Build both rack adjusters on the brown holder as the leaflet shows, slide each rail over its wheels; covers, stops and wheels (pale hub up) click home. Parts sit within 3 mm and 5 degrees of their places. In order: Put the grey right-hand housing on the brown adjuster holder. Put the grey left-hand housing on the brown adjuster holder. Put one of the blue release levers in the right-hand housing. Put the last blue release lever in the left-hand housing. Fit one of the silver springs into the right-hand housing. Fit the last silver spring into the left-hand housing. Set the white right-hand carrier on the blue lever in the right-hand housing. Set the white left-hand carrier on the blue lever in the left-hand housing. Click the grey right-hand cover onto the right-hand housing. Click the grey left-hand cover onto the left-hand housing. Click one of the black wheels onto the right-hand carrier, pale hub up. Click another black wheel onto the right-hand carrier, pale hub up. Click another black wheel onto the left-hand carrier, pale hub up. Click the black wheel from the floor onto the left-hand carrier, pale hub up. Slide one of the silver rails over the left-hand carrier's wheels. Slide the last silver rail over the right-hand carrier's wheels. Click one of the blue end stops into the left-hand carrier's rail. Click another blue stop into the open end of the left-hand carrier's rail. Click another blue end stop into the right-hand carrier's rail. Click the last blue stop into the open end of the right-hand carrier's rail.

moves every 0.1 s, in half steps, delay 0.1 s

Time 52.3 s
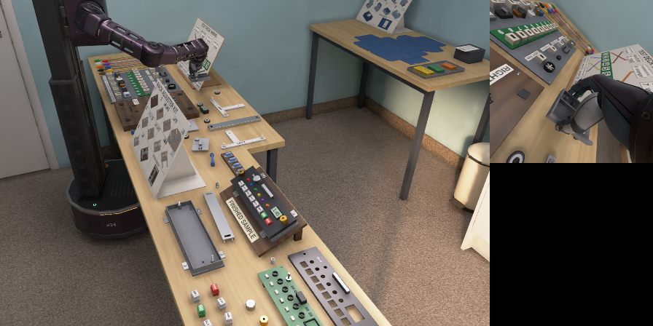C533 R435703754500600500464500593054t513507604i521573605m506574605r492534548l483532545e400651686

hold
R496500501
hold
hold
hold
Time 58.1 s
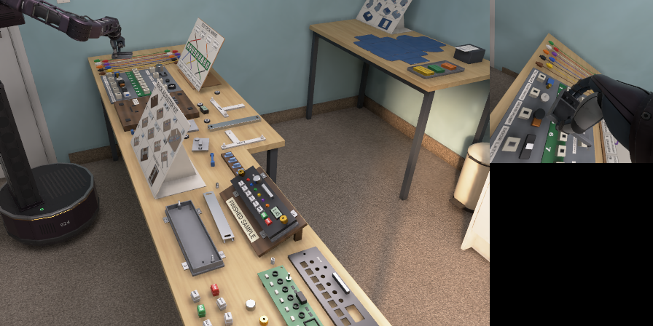C533 R335686784500600501494499600054t513507604i521573605m506574605r492534548l483532545e325629698

R528512453500556500500
R528512453500556500500e485500463
R531512454500556500500e486500466
R531512454500556500500
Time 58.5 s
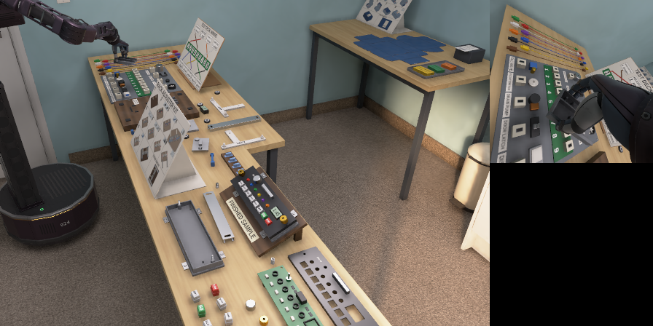C533 R342689773500600501539499592054t513507604i521573605m506574605r492534548l483532545e321629687

R530512452500558500500
R528512453498556499500
R528514453498556499500
R529512455500556500500
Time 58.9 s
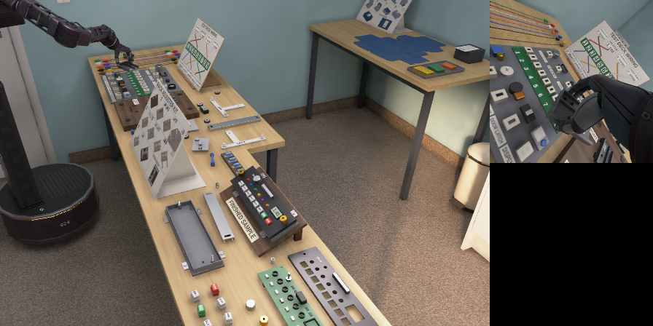C533 R349692763500600500572500569054t513507604i521573605m506574605r492534548l483532545e318631682

R531512454500558500500
R531512454500556500500
R530514452500556500500
R528512453500556500500
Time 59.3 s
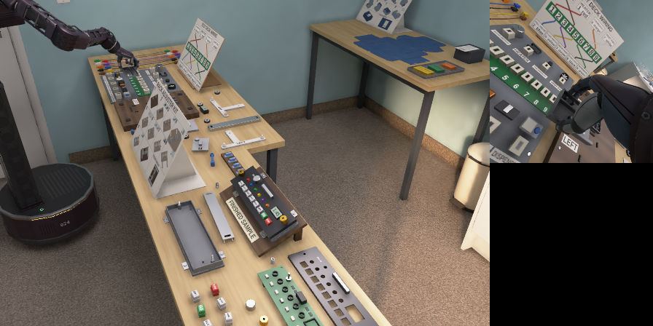C533 R356695753500600501594500535054t513507604i521573605m506574605r492534548l483532545e316633680

R529512455498556501500
R531512454498556499500e501508510
R531512454498556499500
R531512454500556500500
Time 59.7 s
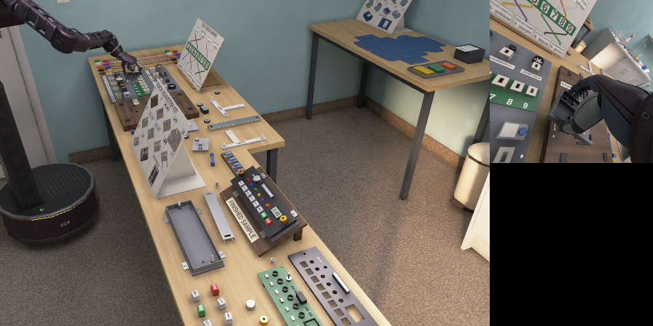C533 R361697744500600500600500499054t513507604i521573605m506574605r492534548l483532545e315635682

R528512453500556500500
R529512455500556500500e514492519
R529512455498556501500e532466524
R532512452498556501500e539454529
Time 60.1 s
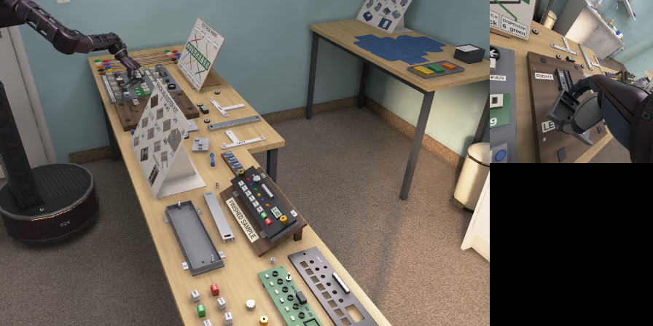C533 R368700734500600501591501459054t513507605i521573605m506574605r492534548l483532545e316636685

R532512452498556501500e531464531
R530512452499556498500e522480533
R527520455499554498500e515494537
R526528458500550500500e512504542
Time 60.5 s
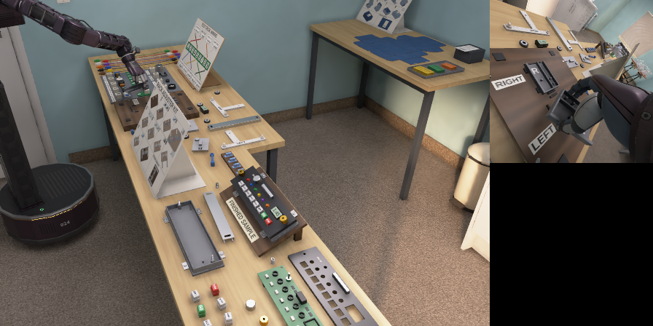C533 R376704722500600500564500423054t513507605i521573605m506574605r492534548l483532545e323629693

R521538465500542500500e510510549
R516544475500532500500e504520553
R509542487498518501500
R501536496
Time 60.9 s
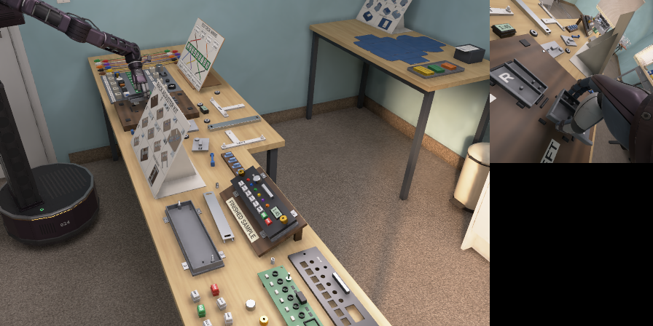C533 R380711716500600501541501409054t513507605i521573605m506574605r492534548l483532545e325631701

R498522499499500498500
hold
hold
hold
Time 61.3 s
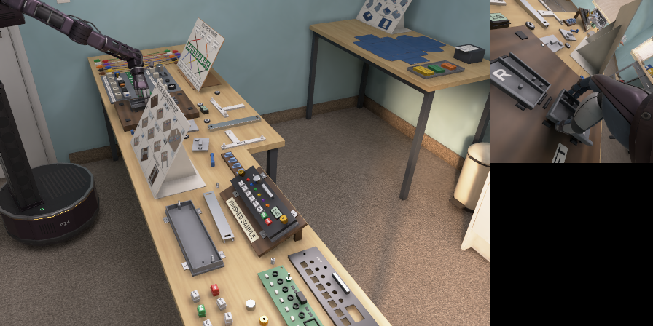C533 R380716715500600500539500408054t513507605i521573605m506574605r492534548l483532545e324635705

hold
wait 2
R498500501
R500504500498500501500
R500508500499500502500
